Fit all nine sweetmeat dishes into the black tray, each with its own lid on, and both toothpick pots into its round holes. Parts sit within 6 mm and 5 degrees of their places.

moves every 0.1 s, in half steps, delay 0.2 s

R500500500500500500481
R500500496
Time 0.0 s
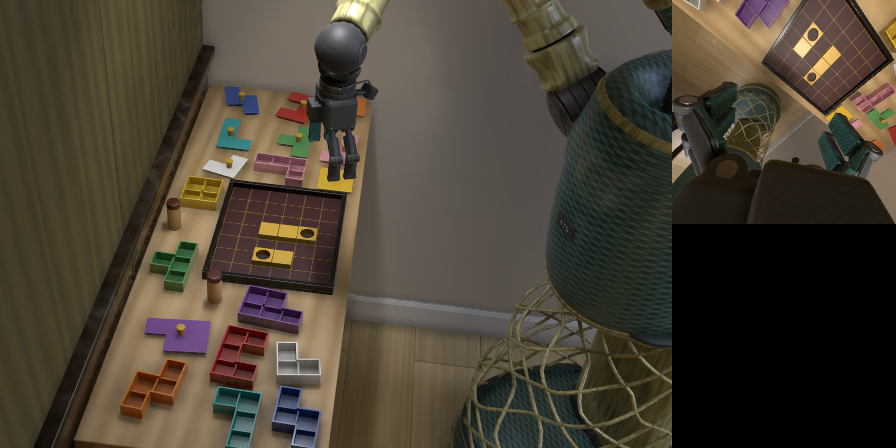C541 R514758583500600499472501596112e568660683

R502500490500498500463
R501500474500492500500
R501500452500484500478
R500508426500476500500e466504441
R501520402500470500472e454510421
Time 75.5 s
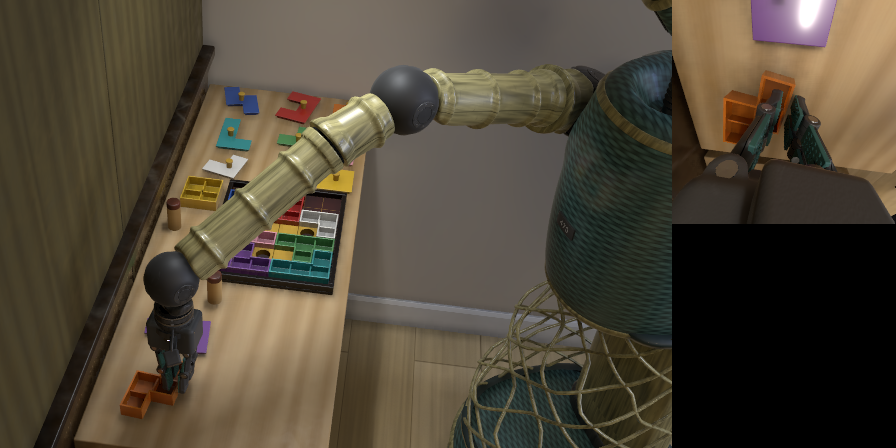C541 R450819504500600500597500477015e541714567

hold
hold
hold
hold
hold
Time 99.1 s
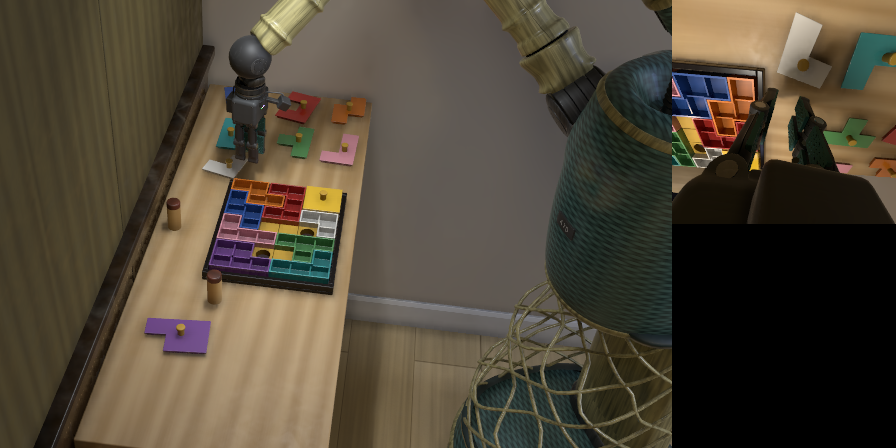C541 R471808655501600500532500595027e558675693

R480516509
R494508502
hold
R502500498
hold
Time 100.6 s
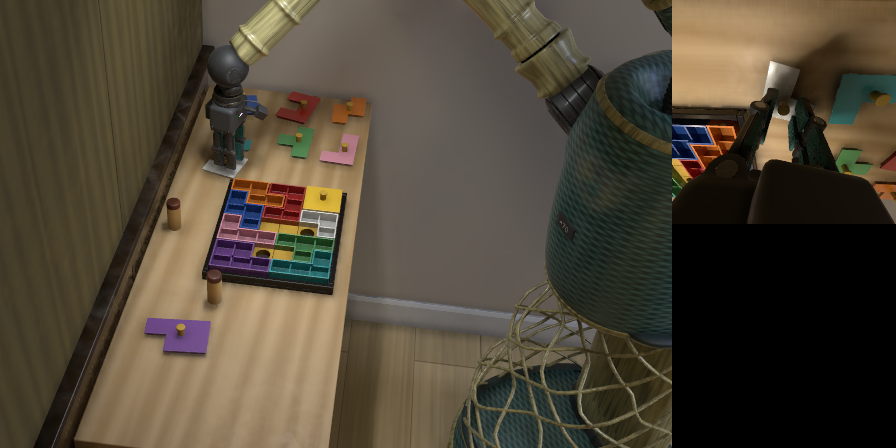C541 R462819661500600500537500593027e550684692

Re498504502
R500500500
hold
R500498498500502500473
hold
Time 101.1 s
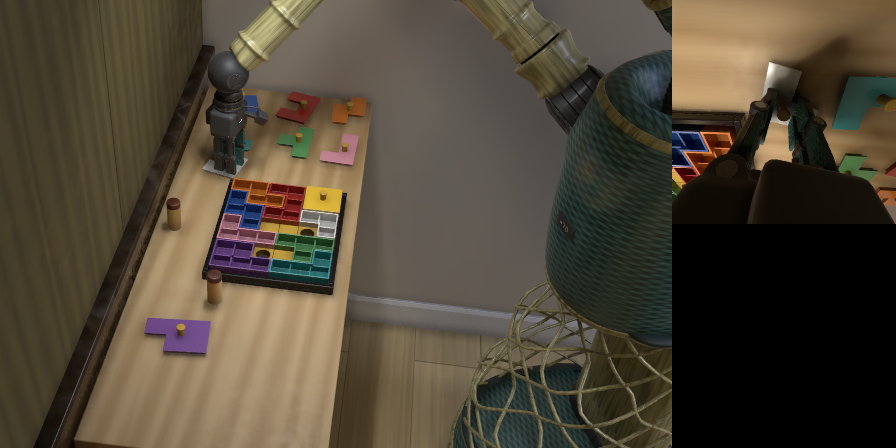C541 R462821661500600500537500593027e549685692

hold
R502500500
hold
hold
hold
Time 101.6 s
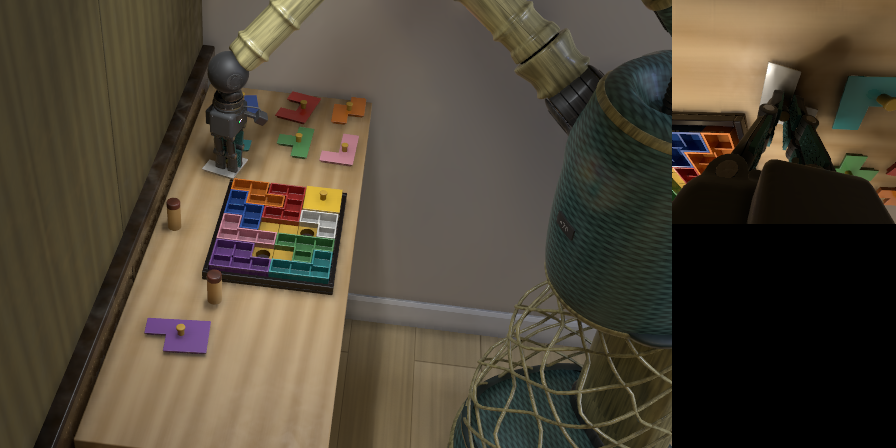C541 R462821661500600500538500593011e548685692

R500492498
R502482498500498500500
R508464494502492500500
R516448486502484500500e524476511
R531440471500472500500
R543442461500460500500
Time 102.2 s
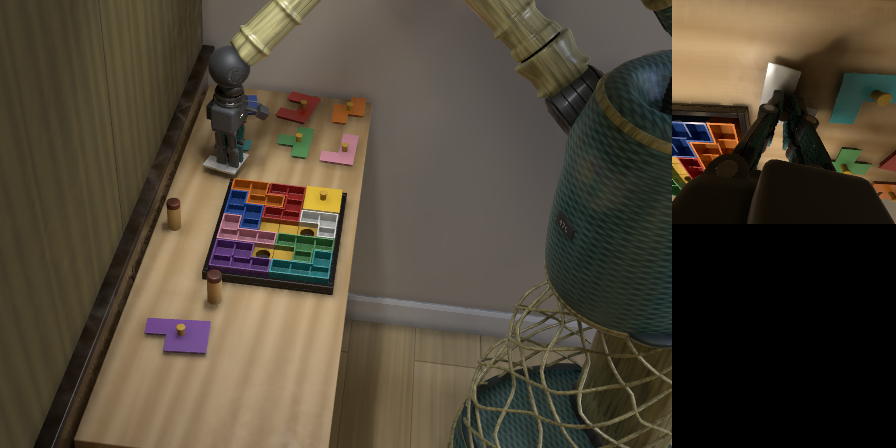C541 R463816660500600500534500594011e550683692

R553452455500450498500
R559466446500442498500e529484521
R561484444500440498500e521494519
R561494446500440498500e512498516
R561498442500440498500e510500514
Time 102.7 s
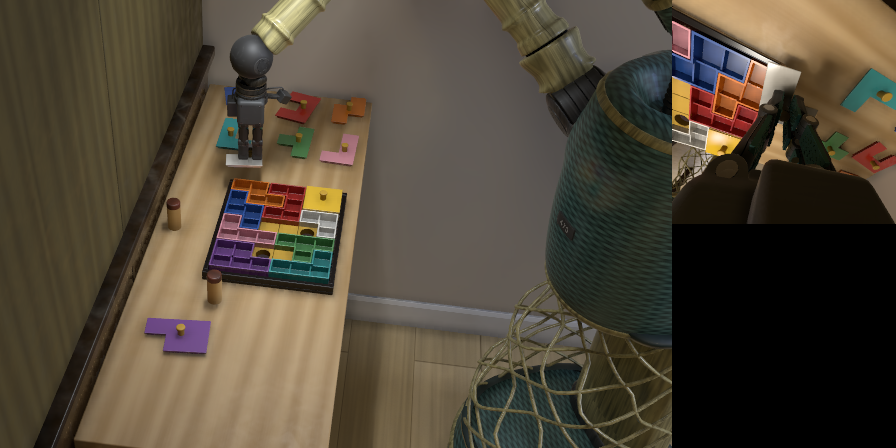C541 R474804649500600500495500600011e560676696

R561498442500440500500
R561500444500440500500
R561500444498440498500
R561500444498440498500e498506508
R561500444500440498500e496506506
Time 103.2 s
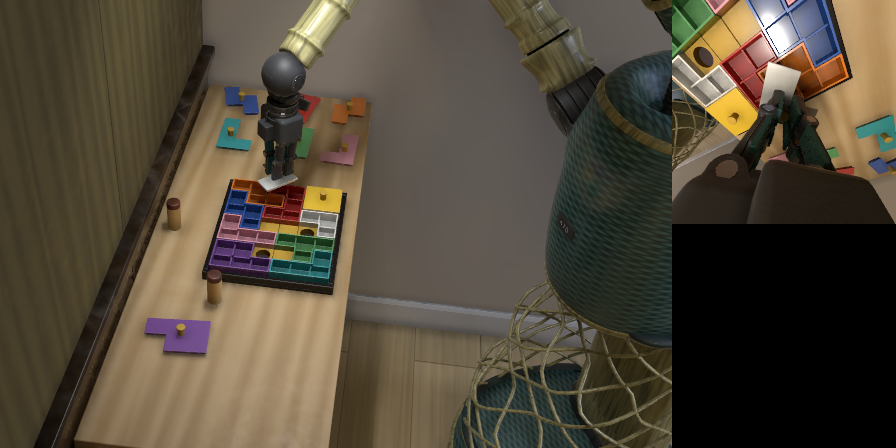C541 R492803632500600501437499577011e562674698

R561500444500440498500e494506500
R561502444500442498500e492506496
R555506451500448500500
R545514461498456500500
R529520471498470498500
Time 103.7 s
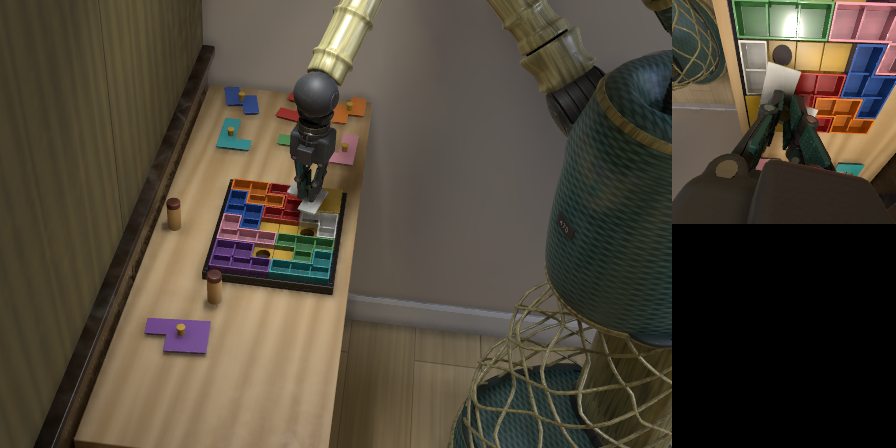C541 R508804616500600501405500531011e561675698

R516526484500484498500
R508522492500492500500
R504516498
R502508500
R500504500
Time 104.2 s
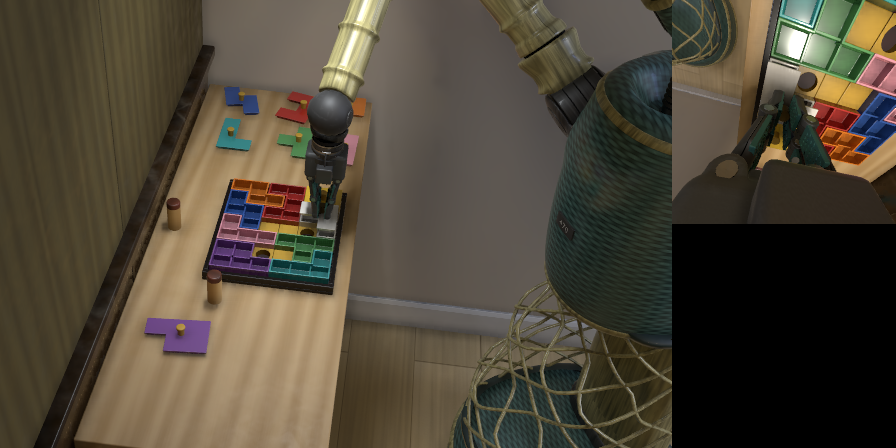C541 R514809611500600500401500511011e557676694

Re498506506
hold
hold
R500502496500502500500
R500506494
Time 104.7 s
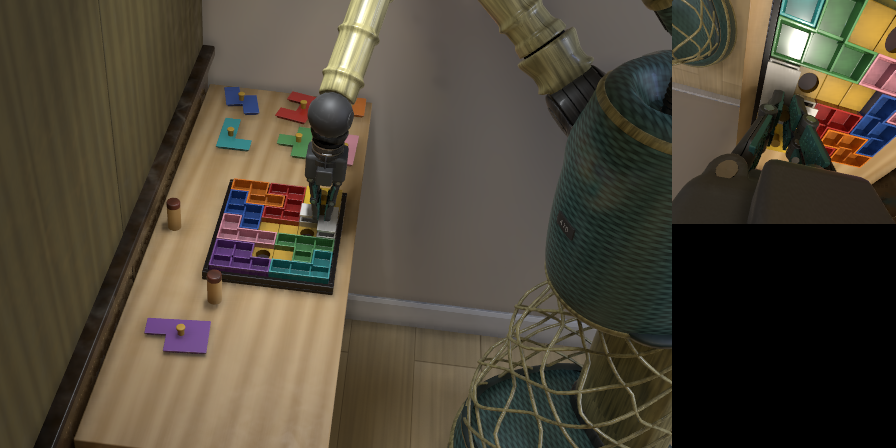C541 R514810611500600500401500511011e557678695

R500508496
R500506500
R500506500
R502508500
R502508498
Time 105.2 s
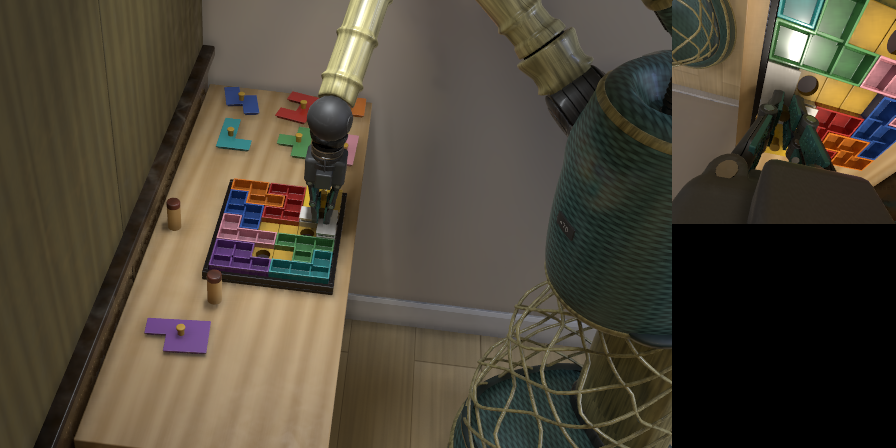C541 R514812610500600500401500512011e555678693

R502508498
hold
hold
hold
R500502500500500500516
hold
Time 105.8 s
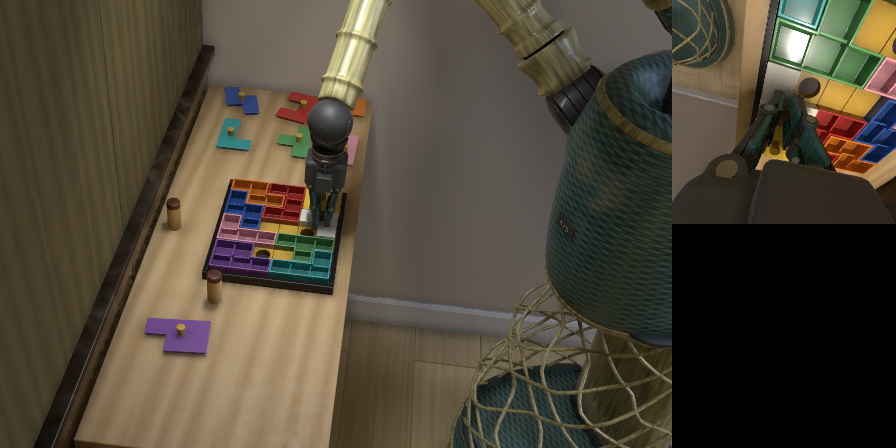C541 R514814610500600500401500512011e555678692

hold
hold
R502498500
R502490500
R500476496
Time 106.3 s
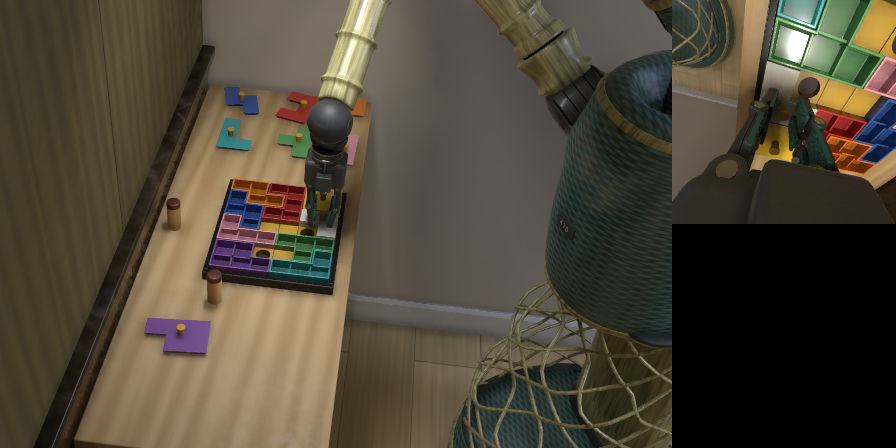C541 R514814610500600500401500512027e555678693

R496460492
R485454480e508492500
R469460461
R450474441500498498500
R436488422
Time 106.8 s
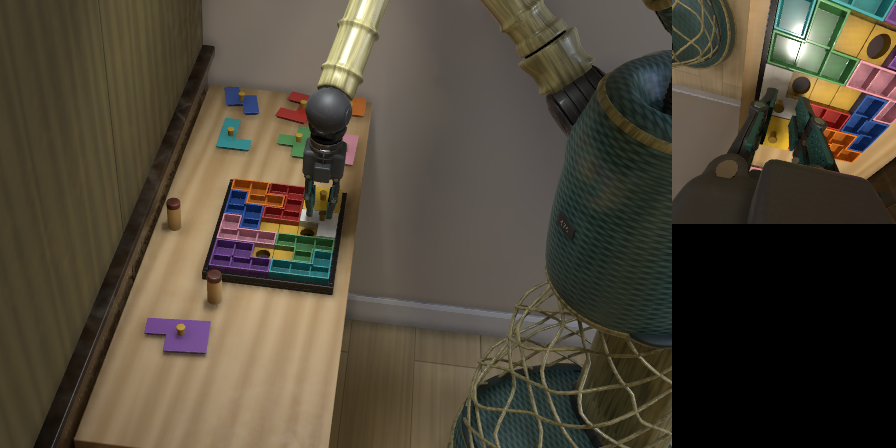C541 R512805607500600500401500512027e557676693

R428496408500498500500e446516415
R423500404500496502500e446524413
R421502404e450526411
R421500404498498502500e454528411
R421498404498496502500e456532411
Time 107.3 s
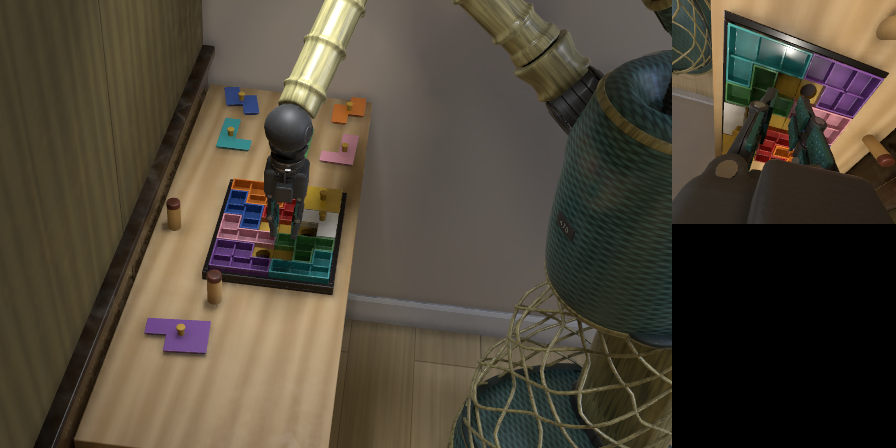C541 R492803585501600501400501509027e545679674

R423500404e458538411
R421502404498498502500
R421502404498496502500
R421500404
R424500406500498502500e472556405
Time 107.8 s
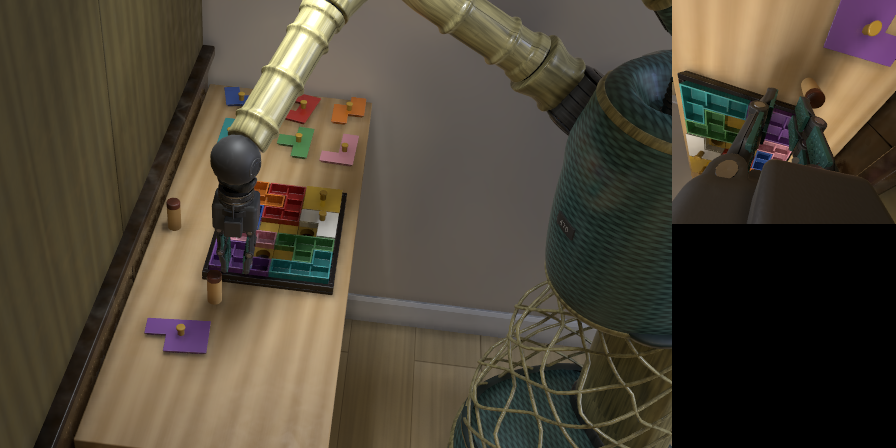C541 R470803559501600500400501507027e532689649

R430500416500498502500
R440504430498498502500
R457512449
R475522471
R488528488
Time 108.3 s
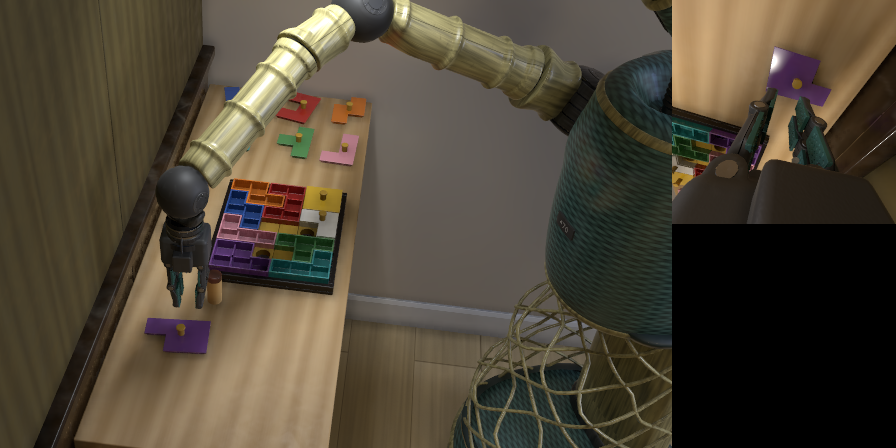C541 R452803539501600500400501505027e525703624

R496534498
R500532500500498502500
R500524500
R500514502
R500506502
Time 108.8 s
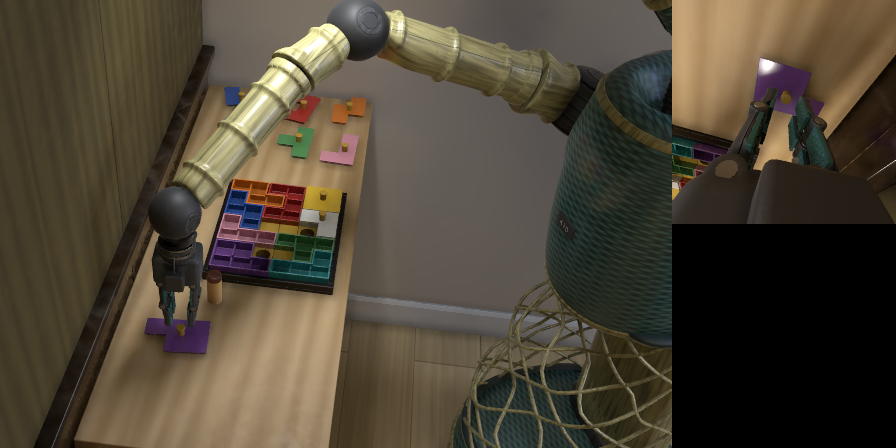C541 R449812535500600500400500504027e523709618

hold
hold
R500508498
R498518494
R498528494500498500500e492524496
R498530494
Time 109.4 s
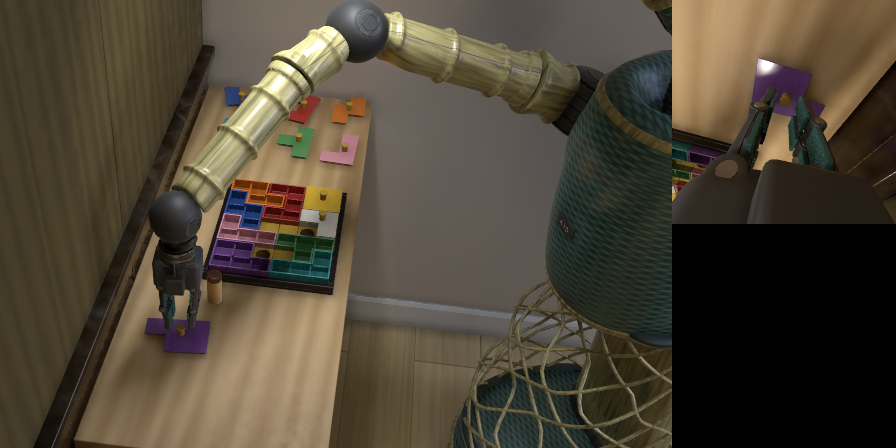C541 R449813535500600500400500504027e523711618

R500526498
R500516498
R500508498
R500504500
hold
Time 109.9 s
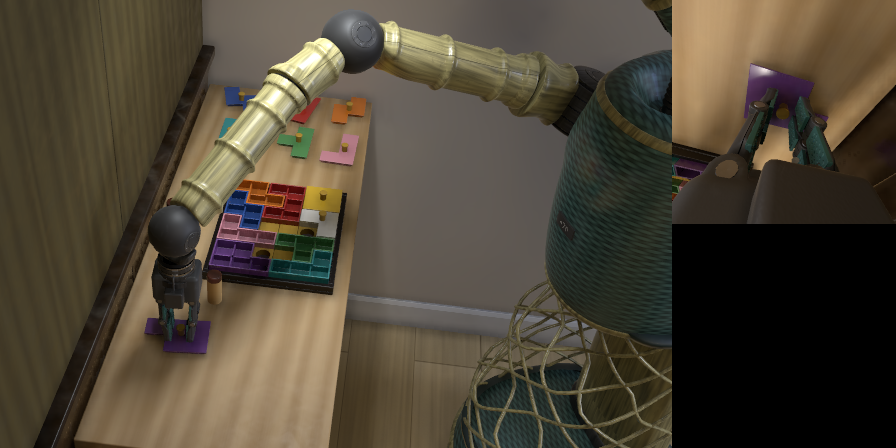C541 R448821534500600500400500503027e521715617

R502500500500500500473
hold
hold
hold
hold
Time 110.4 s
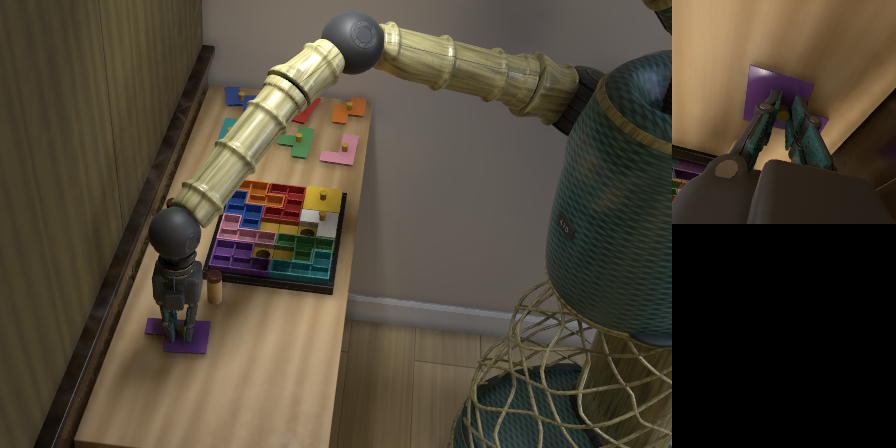C541 R448821534500600500400500503012e521716616

hold
R500492500
R500482500
R502462502500502500500
R504448504500508500500
R506438512500522500500
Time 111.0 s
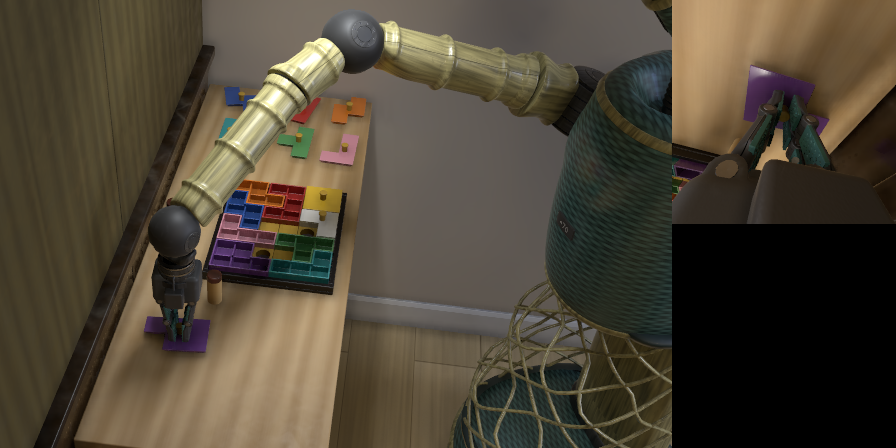C541 R448820534500600500400500503012e522715617

R509440520500536500500
R513442528500550500500e517450524
R517450532500562500500e519450526
R517466536500570500500e519452522
R517484536500572498500
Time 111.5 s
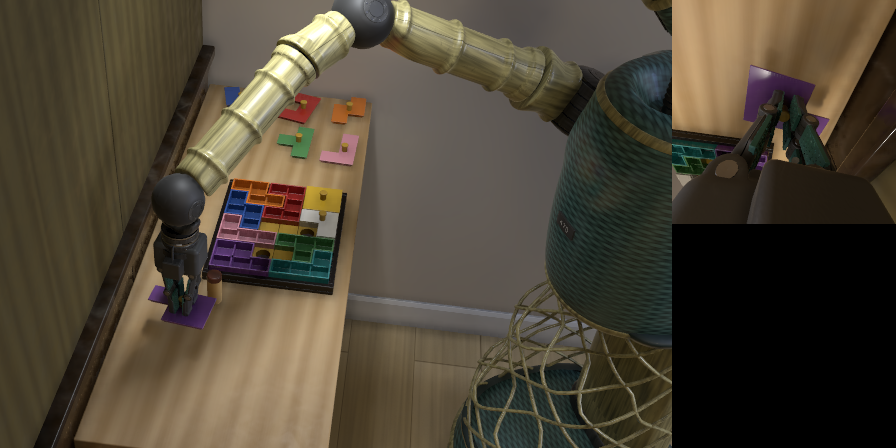C541 R450805538499600500404500529012e526703621

R517494536500572498500
R517498536502570500500
R517496536502570500500
R519498536500572500500e520464505
R517498536500572500500e522464505
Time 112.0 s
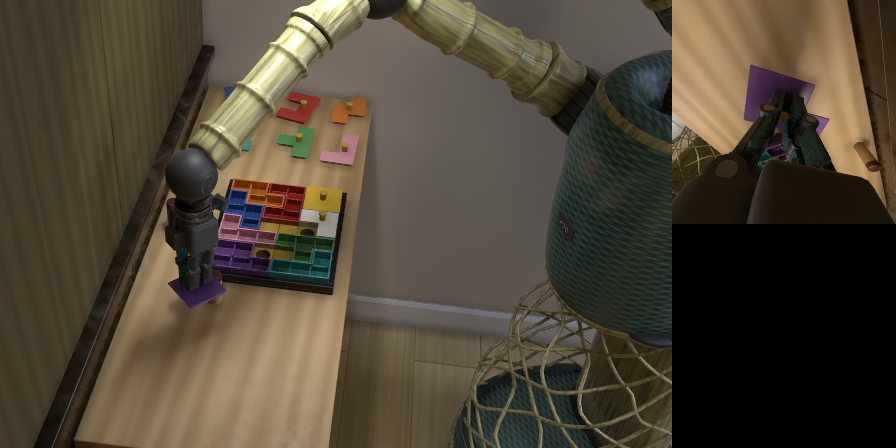C541 R455800548500600500444500583012e532690625

R517498538500572500500e524464497
R519498536502572500500e526464493
R519498536502570500500e526464491
R517498536500570500500
R517498536500572500500
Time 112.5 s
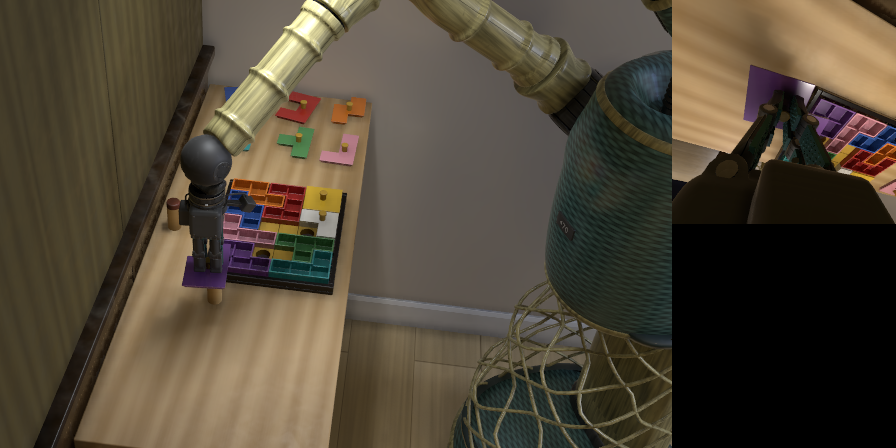C541 R460800558500600500509500600012e538680625

R517496536500572500500
R517498536500572500500
R517498536500570500500e528472483
R517498536500570500500e528474483
R519498536500572498500e527476479
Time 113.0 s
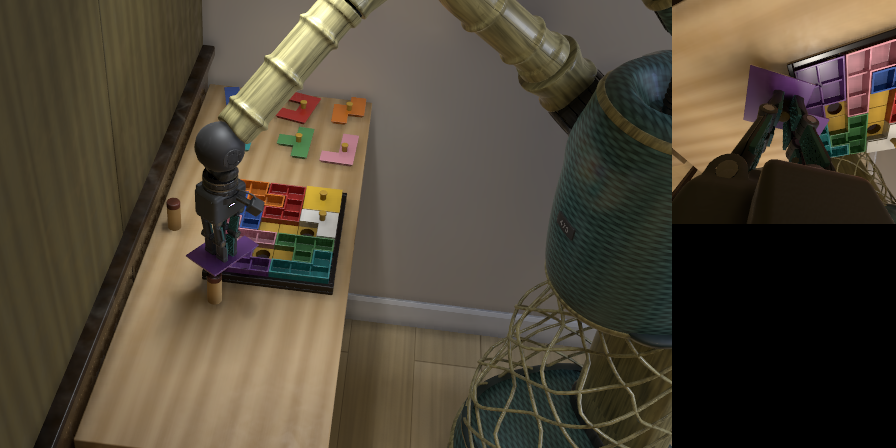C541 R465800567500600500570501571012e546670621

R519498536502570498500e527476475
R515502534502564500500
R513508530500558500500
R511516522500542500500
R508526512502526500500
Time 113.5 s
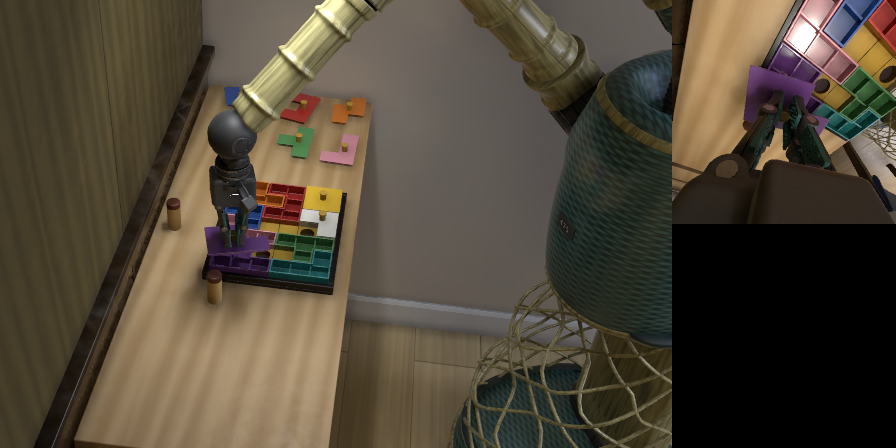C541 R470800577500600500599500513012e553664615

R504532504502514500500
R500534502
R500528502
R500520500
hold
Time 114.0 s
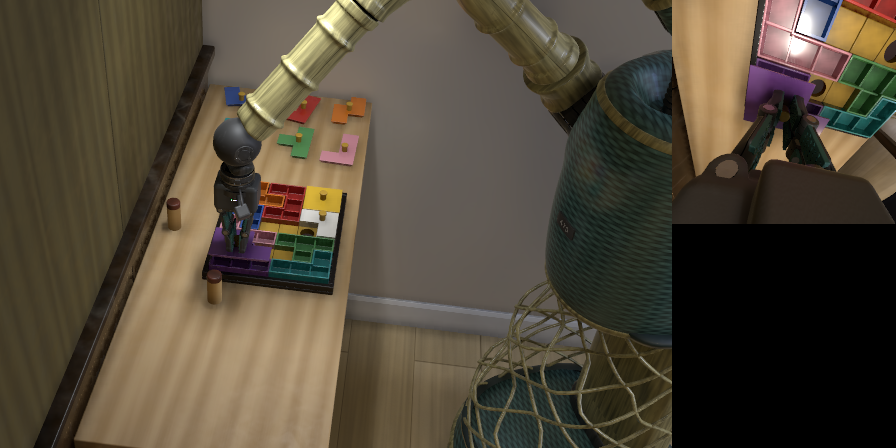C541 R472808580500600500599500489012e553665610

R502502498
hold
hold
R500498500
hold
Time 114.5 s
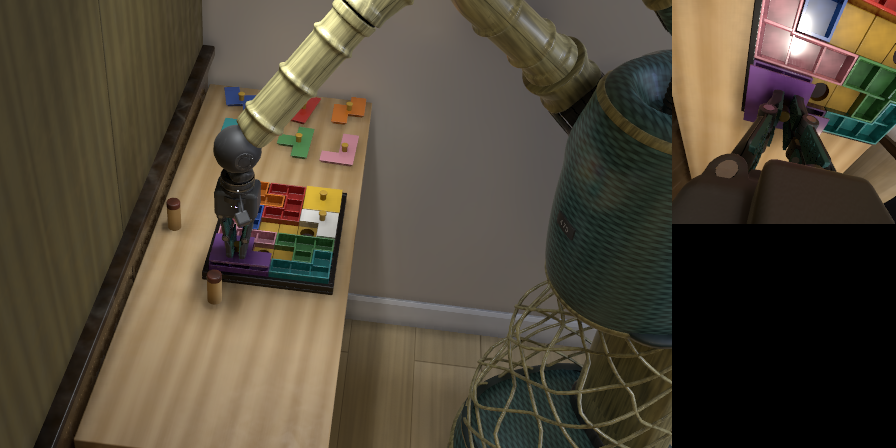C541 R472811580500600500599500489012e552667609

hold
R500502502498500500500
R500508504498502500500
R500510502
R500508500
R500506498
R500506500e494504506
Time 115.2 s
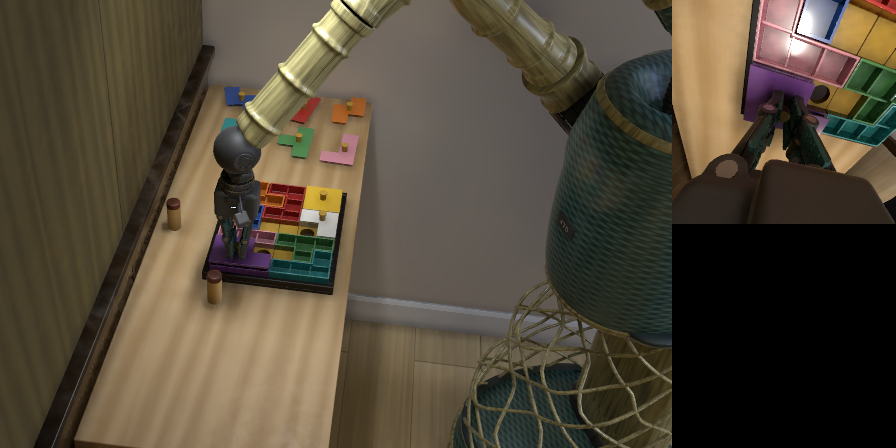C541 R472812581500600499599500489012e551668610

R500506500
R500508500
hold
hold
R500502500500500500515
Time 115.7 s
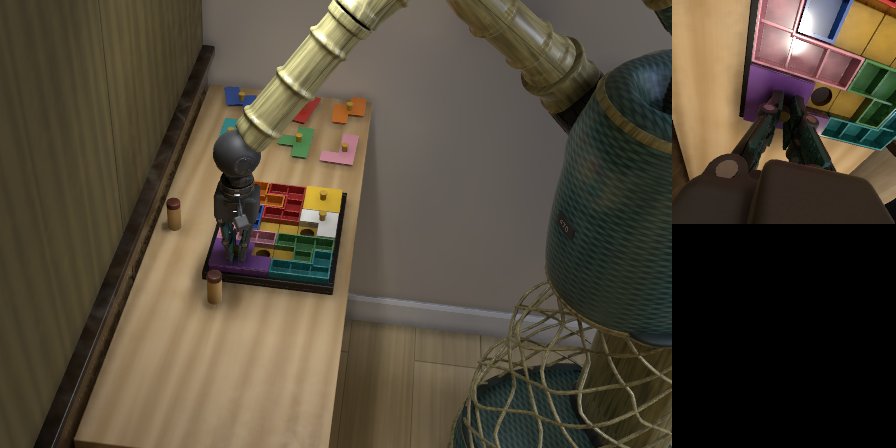C541 R471814581500600499599500489012e550669610

hold
hold
hold
R500502500
R500496500
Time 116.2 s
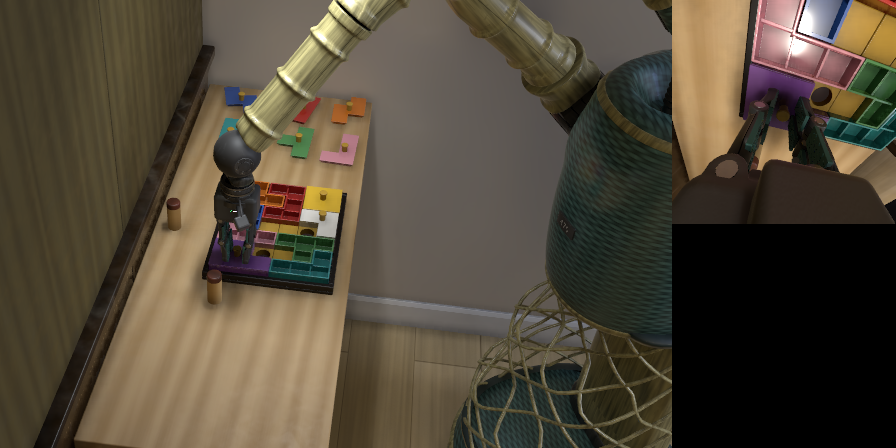C541 R471814581500600500599500489027e550669610

R500488500
R502472502
R504462506500498500500
R513468522500494500500
R523482541500492500500
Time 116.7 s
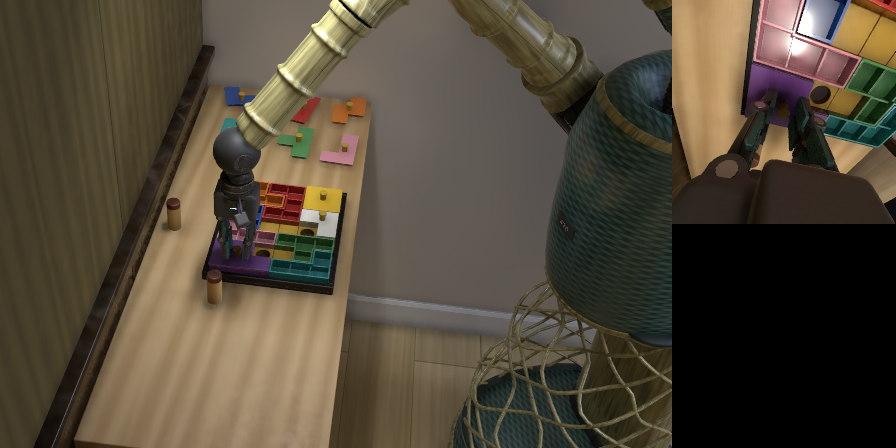C541 R471811581500600499599500489027e551667611

R534492567500488500500
R544496585500482500500e520470572
R550498595500480500500e520470582
R553500601500480500500e524470581
R555498601502480500500e526472579
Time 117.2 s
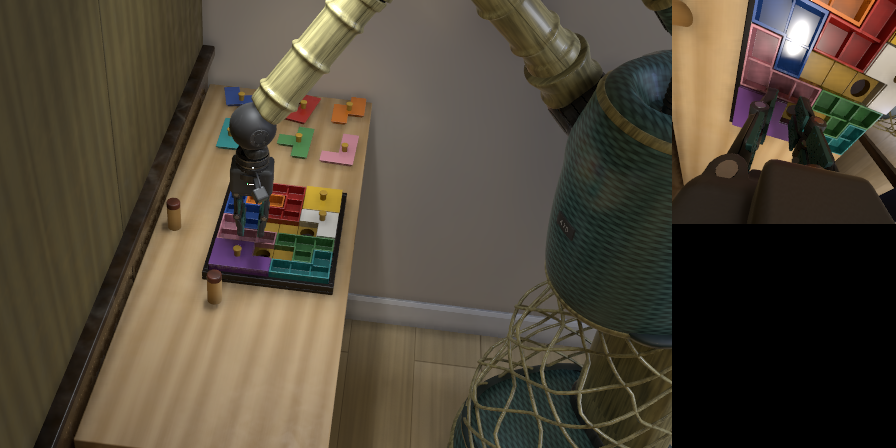C541 R479807595500600499600500499027e556659622

R555498599502478500500e528476579
R553498601500478498500
R553500601502480498500
R553500601502480500500
R555498599502480500500
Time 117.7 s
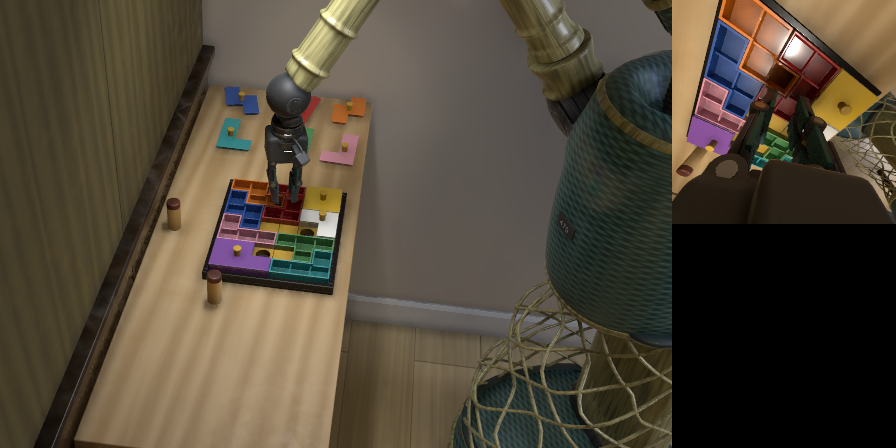C541 R493806619499600499598501517027e564652646

R555498601502480500500e540488583
R553500603502478500500
R553500603502478498500
R553500601502480498500
R553504599502480500500
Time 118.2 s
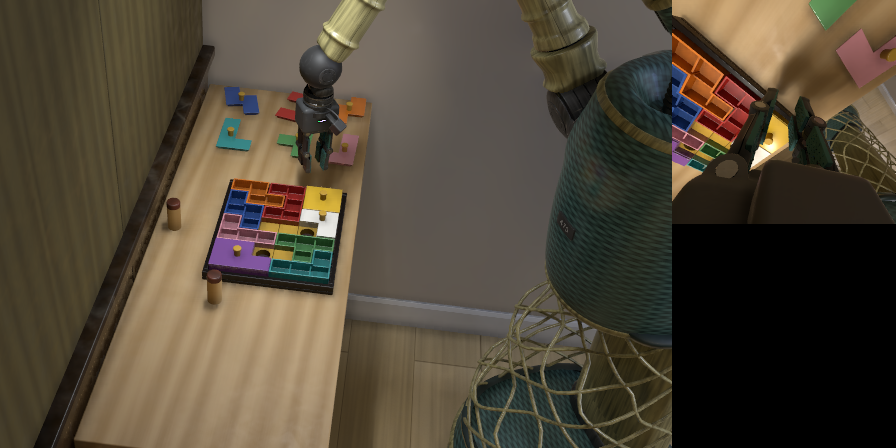C541 R510807649499600499592501539027e576648668

R551512597502480500500e544504571
R544520583502484498500e530510561
R534524567502488498500e515512542
R521520541502492500500e503508520
R511514522502496500500e496506506
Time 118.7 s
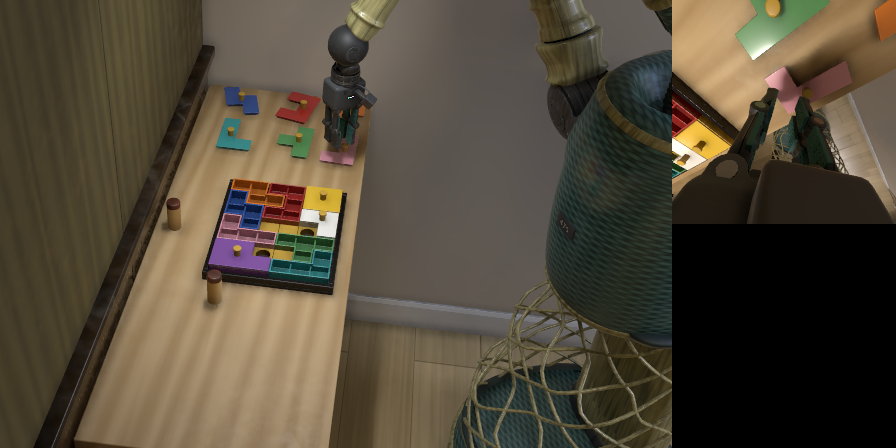C541 R525809675500600498583501555027e588649689

R504508510e494504498
Re494502496
R498500500502500500500
hold
R500498498
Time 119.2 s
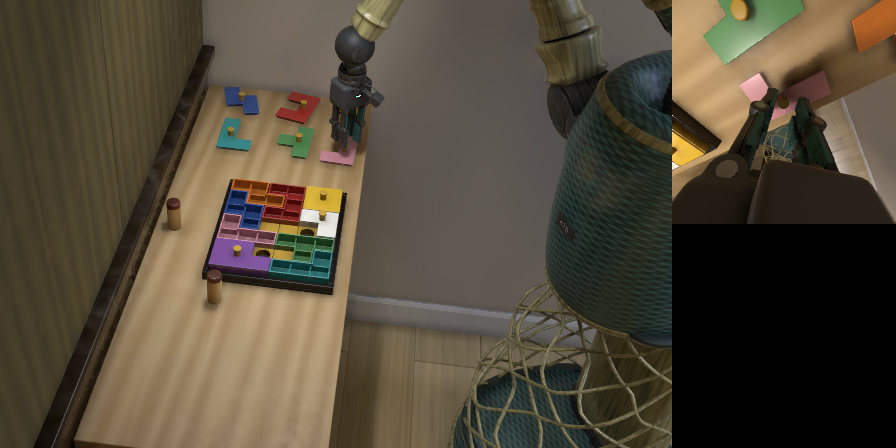C541 R528813681500600499581501559027e589651693

hold
R500500498
R500508498
R500518498
R500526498
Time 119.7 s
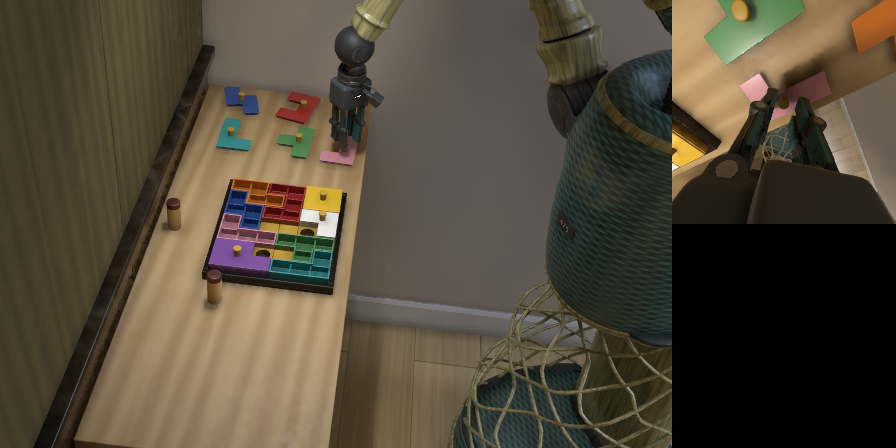C541 R528813681500600500581500559027e588651692

R500528500
R500524500e480514501
R500516500e488510502
R502508500e492506500
R500502498
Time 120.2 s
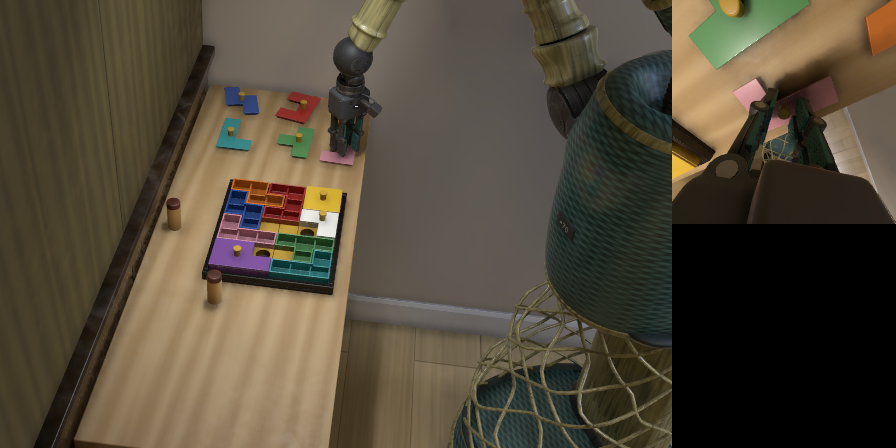C541 R528820681500600500581500559027e582654691

hold
hold
R502500500500500500473
hold
hold
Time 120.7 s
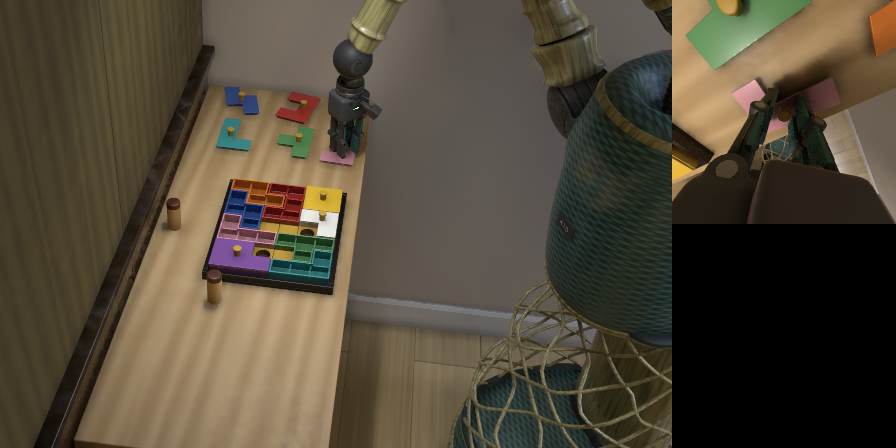C541 R528821681500600500581500559026e581655691

hold
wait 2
R500490498
R498480496
R494464488500506500500
R487450476500514500500
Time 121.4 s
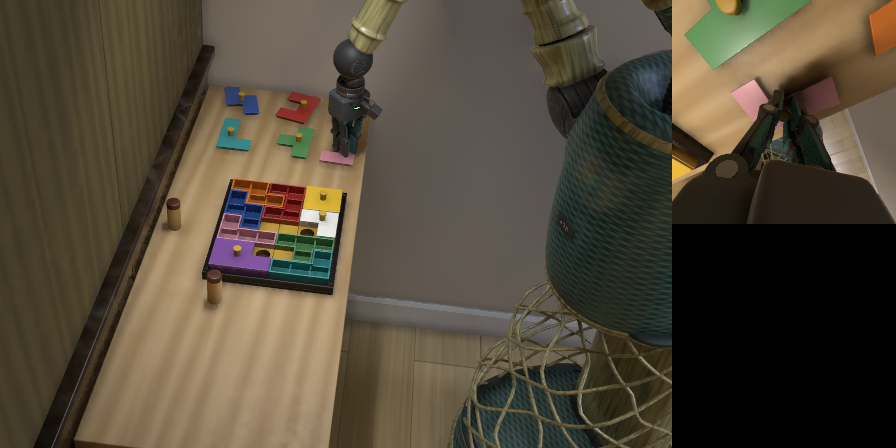C541 R528821681500600500581500559011e581654691

R473442453500524500500e517472464
R458444431500534500500e501474444
R446456413500544500500e482480422
R439468404500548500500
R439482402498550500500
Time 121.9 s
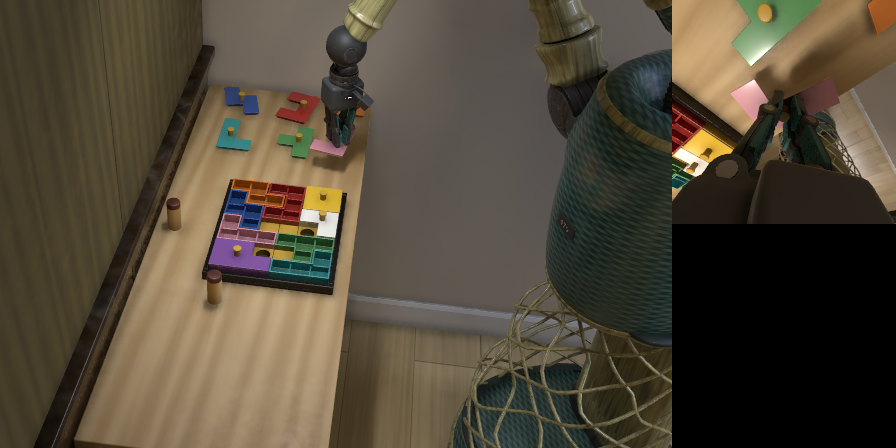C541 R521808671500600500590500543011e585648682

R439494402498550502500
R437500402498552502500e451510403
R437500400498552500500e456514405
R437500400498550500500e461518401
R439500402500550502500e467520399
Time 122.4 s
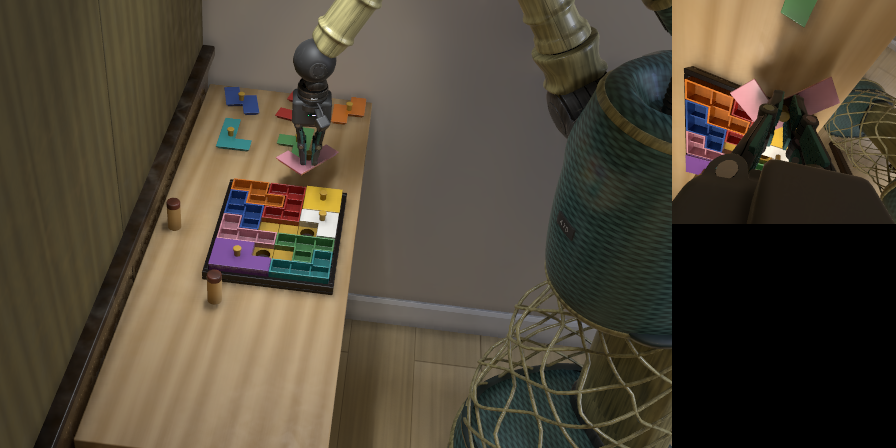C541 R506803648500600500600500502011e573647654

R439500402500552502500
R437502402498552502500
R437508404498550502500
R440514408500548502500
R450520419500542502500
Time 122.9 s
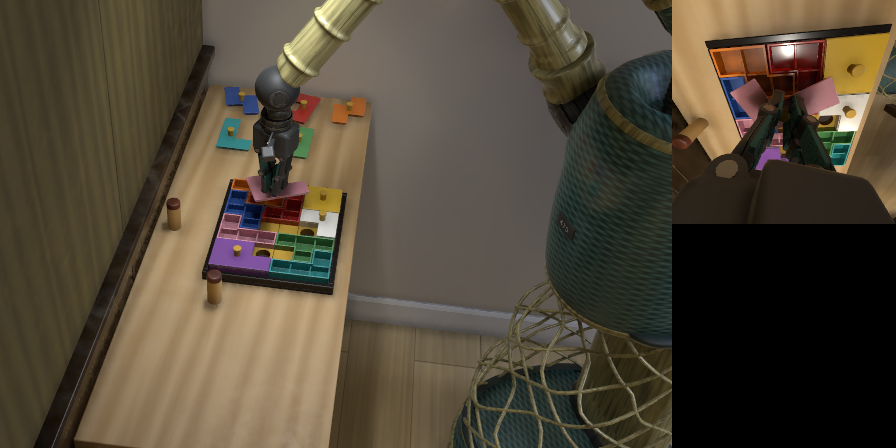C541 R486804619501600500586500450011e563653625

R460524435498534502500e475540443
R473522461498522500500e479530471
R486518482500510500500
R494510496500504502500
hold
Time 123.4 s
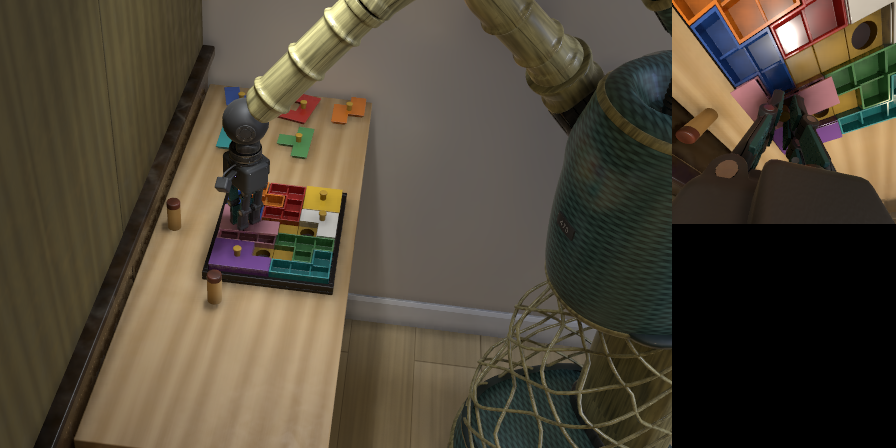C541 R474809599501600500564500423011e557664605

hold
hold
hold
R502502500
R502506502
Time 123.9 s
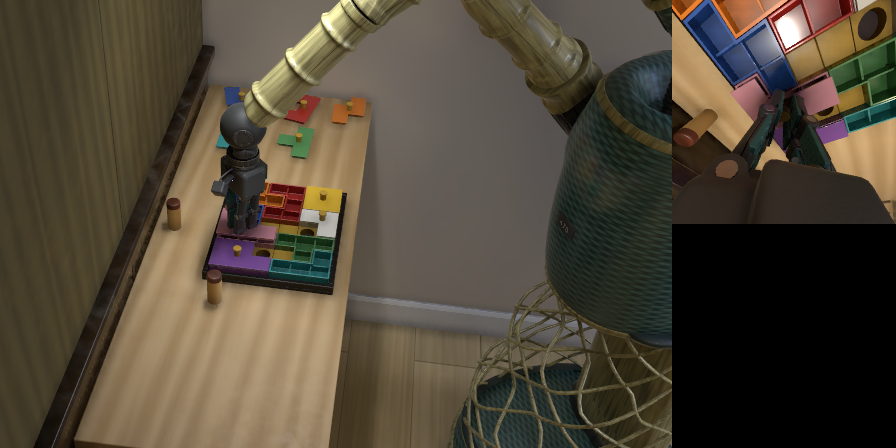C541 R473811599500600500562500422011e556665604

R502508502
R500508500
R500506500
R500506500
R500508500
